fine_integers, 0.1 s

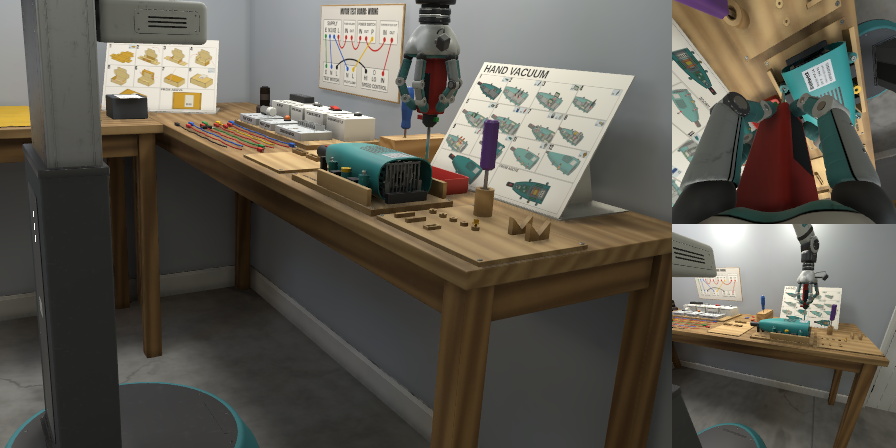R 535 -334 1044, 1 -1 -100, -18 98 -1, 39, tips 0 -27 145, 24 -10 146, 21 21 145, -12 23 145, -27 -6 145. Base. Camera -278 -1449 1179, 47 84 -27, 88 -47 4
53480,-33395,104422,-2861,31196,-167,3888,0,-2733,14523,2362,-1024,14559,2056,2058,14513,-1195,2298,14474,-2667,-573,14525,0,0,0

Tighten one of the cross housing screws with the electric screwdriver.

53291,-33410,103937,-2565,31217,-175,2382,0,1410,11143,-2538,276,9859,-1162,-1585,10725,697,-2253,9999,2733,527,8425,-11,-16,-2
